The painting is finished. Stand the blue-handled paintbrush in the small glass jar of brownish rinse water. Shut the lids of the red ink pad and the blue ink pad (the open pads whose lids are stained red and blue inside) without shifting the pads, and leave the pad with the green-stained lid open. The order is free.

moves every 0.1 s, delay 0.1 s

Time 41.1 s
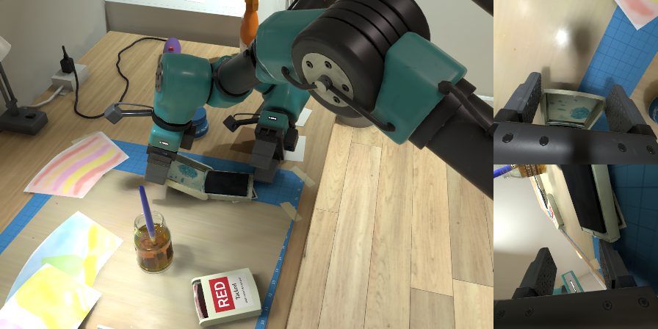C541 R506659427471540413513592538056 L460654431473596502507500600081

L519486498499500491500
L522488498499500490500
L523491498499500490500
L524494498499500490500
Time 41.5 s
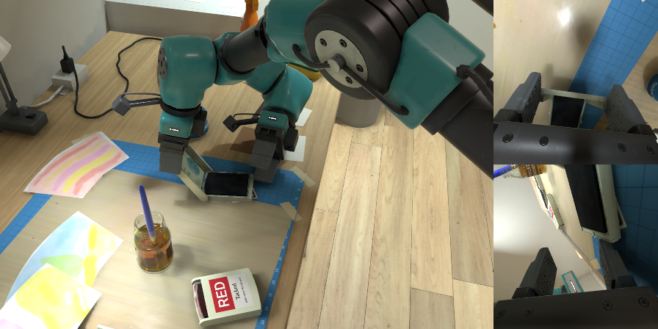C541 R506659427471540413513592538056 L469648430486599501507500600081

L525498498499500490500
L524500498499500492500
L523502498500500495500
L521504498
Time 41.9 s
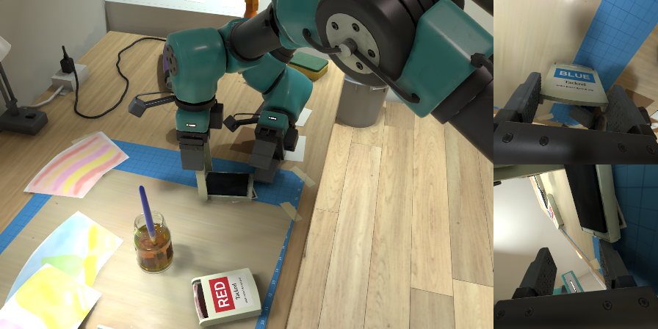C541 R506659427471540413513592538056 L478647430497600500507500600081

R500499502 L520506498500500499500
R503495514 L517506499
R507489527 L514506499
R511479538 L513507499
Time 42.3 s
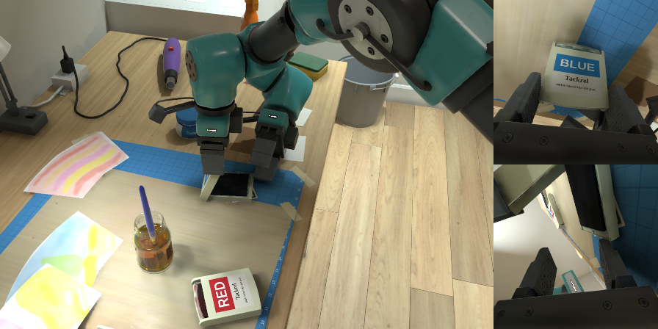C541 R507658429471540413513592538056 L487649429499600501507500600081

R514470543 L513508499
R515466546 L513510499
R515465543 L513512499
R513472533500500500500 L512514499
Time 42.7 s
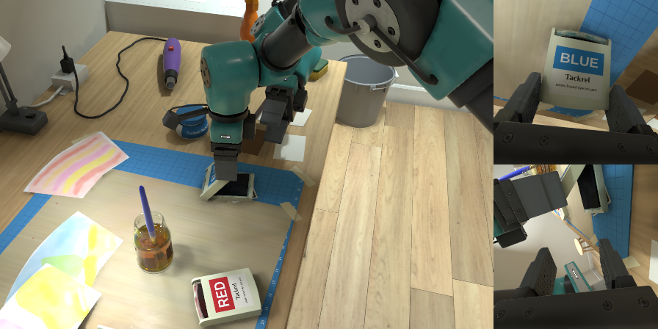C541 R512646448470540413513592538056 L492653429499600501507500600081

R509479525 L512516499
R504489513 L510518499
L507517499
L505516499
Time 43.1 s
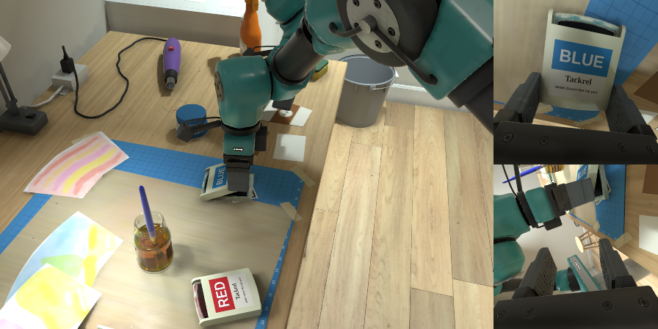C541 R516636459470540413513592538056 L498660428499600500507500600081

L503513500
L502512500
L501509500
L501507500
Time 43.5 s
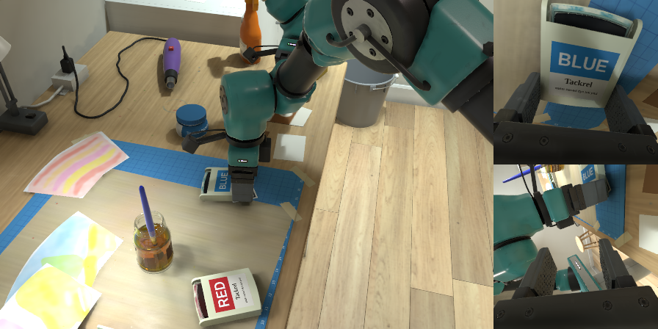C541 R516636459470540413513592538056 L499666428499600500507500600081

L500505500
hold
L500501500
hold
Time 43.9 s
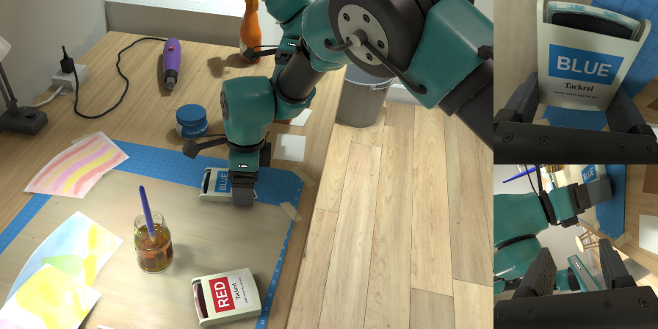C541 R516637459470540413513592538056 L499668428499600501507499600080

hold
L499501500
L498501500
L497501500
L498500500500500500514
L499500500500500500504
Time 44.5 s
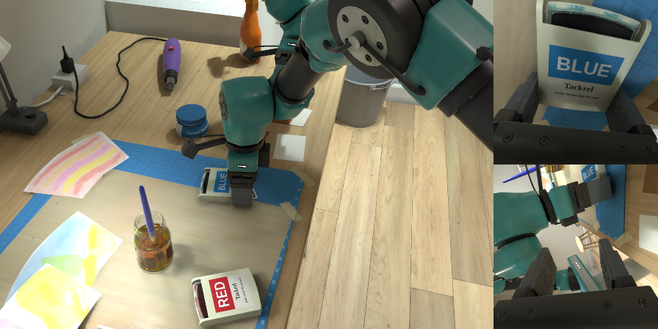C541 R516636459470540413513592538056 L499668428499600501507499600081

hold
hold
L500498500
L500490500
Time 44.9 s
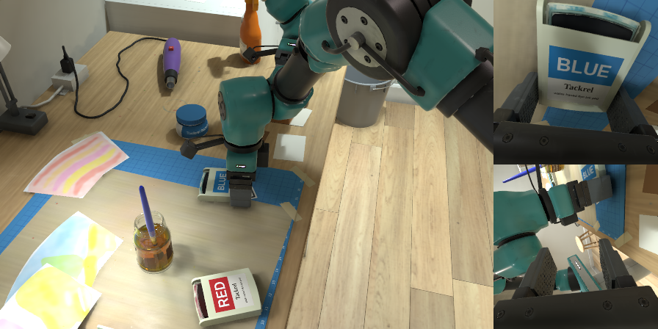C541 R516637459470540413513592538056 L498668428499600501507500600085

L500479500
L502467499
L503458497500500500509
L506457493
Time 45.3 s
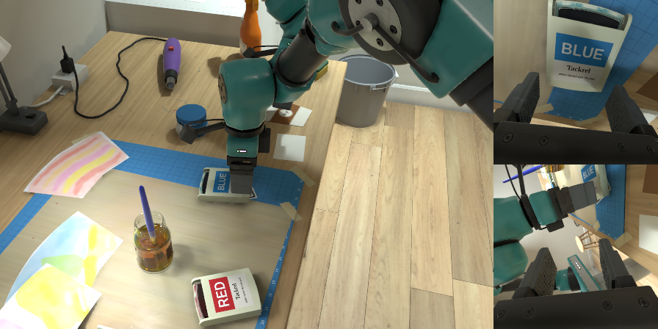C541 R516636459470540413513592538056 L499657428499600501507499600085

L508460491
L508468493
L505477495
L503489497
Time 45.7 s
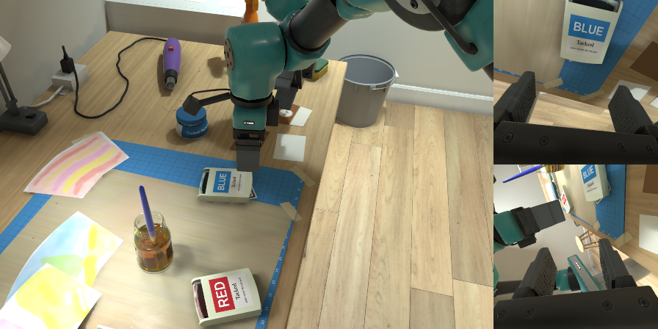C541 R516637459470540413513592538056 L502640425499600501507499600094

L501496499
R500500500
hold
hold
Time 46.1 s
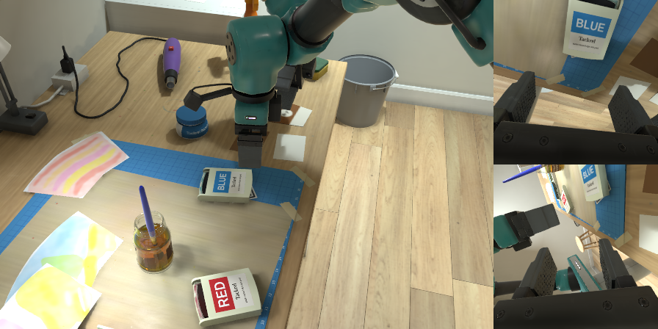C541 R516636459470540413513592538056 L502639424499600501507500600094

hold
hold
hold
hold
